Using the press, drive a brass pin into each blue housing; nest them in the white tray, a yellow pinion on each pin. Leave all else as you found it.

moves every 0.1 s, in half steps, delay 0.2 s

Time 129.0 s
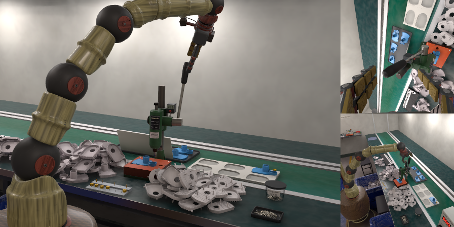C511 R525523650479577560480557420094e459493544

R497498500500500500500
hold
R500498500
hold
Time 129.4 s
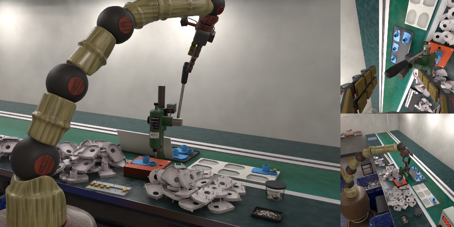C511 R525523650479577561480557421094e460493544

R494504505
R489520518
R483542535
R477558549
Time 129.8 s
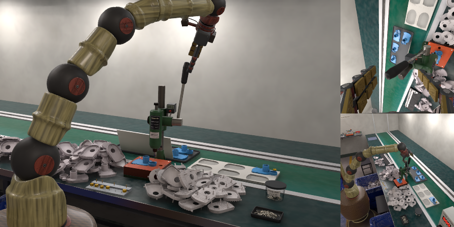C511 R525524651479577561480557421094e459493545

R472558537500500500461
R470540506
R469516461501500499460
R469496420
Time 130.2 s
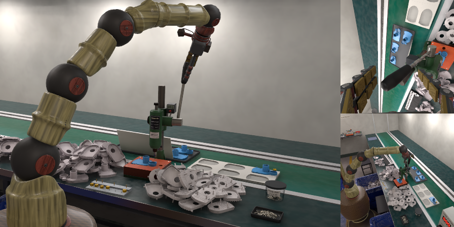C511 R520537659479577560480557420094e457493546

R470498397499500499460
R472510393497498500460
R474528399500498500460
R476538403503500500462
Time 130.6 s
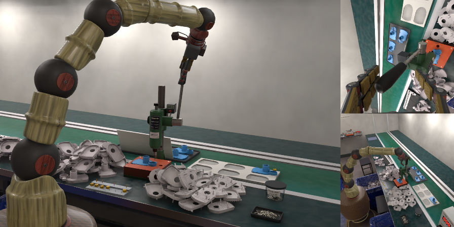C511 R515537643480576562480558421073e447485533

R477542413509500498500
R479542424514498495500
R484540441517498495500
R488536454519500496500
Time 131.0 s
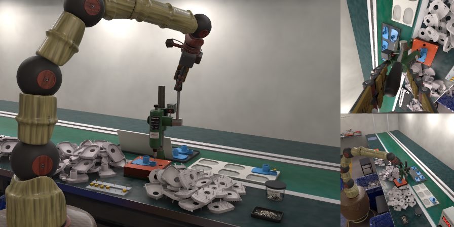C511 R511544625481573565481563424035e437481521

R491532464519500496500
R491530467517500495500
R493530469517500495500
R491530470517500495500
